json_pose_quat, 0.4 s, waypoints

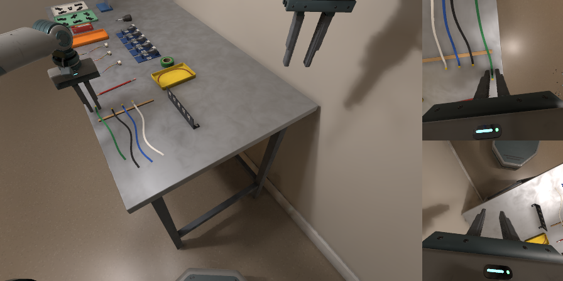R 626 -192 262, 0 0 -100, 0 100 0, 40. L 694 453 19, 0 0 -100, -59 81 0, 17. Camera 132 4 556, 62 2 -79, 4 -100 0
{"right": {"position": [0.626, -0.192, 0.262], "rotation": [0.001, -0.001, -1.000, 0.000], "gripper": 0.040}, "left": {"position": [0.694, 0.453, 0.019], "rotation": [0.000, -0.308, 0.951, 0.001], "gripper": 0.017}}

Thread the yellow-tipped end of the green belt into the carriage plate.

{"right": {"position": [0.627, -0.192, 0.262]}, "left": {"position": [0.694, 0.450, 0.013], "rotation": [0.000, -0.267, 0.964, 0.001], "gripper": 0.014}}
